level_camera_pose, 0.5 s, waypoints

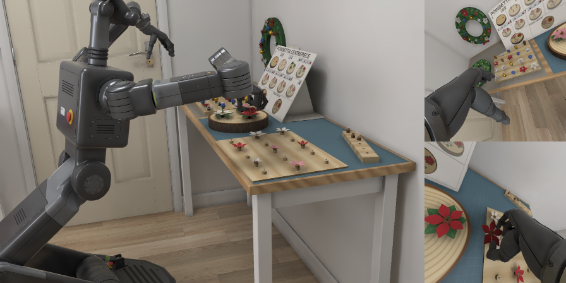R 126 410 1615, 0 100 -3, 99 0 -11, 20, tips 17 22 107, 17 70 108, 6 45 66, -10 42 59, -22 41 54. L -243 237 2045, 0 100 0, -85 0 -52, 96, tips 15 12 123, 21 -106 124, 4 -106 125, -13 -107 122, -28 -104 102. Base. Camera 501, -2 30 95, 100 5 0
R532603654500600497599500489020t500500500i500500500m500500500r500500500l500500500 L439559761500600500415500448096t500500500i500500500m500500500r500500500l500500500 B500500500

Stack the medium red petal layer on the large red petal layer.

R531600677500600497599499489005t500502499i501495498
